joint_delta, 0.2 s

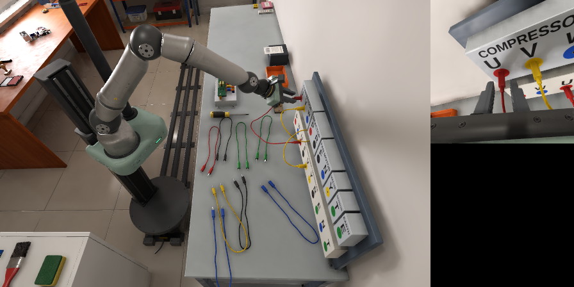R joints -38 38 -1 91 134 8 67, 628 471 1042, 61 58 -54, 47 -81 -34, 25. Torso joints 532. Base. Camera 809 -284 1710, -39 48 -79, 84 53 -10

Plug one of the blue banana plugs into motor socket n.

R494466490539505508497500 B500500500
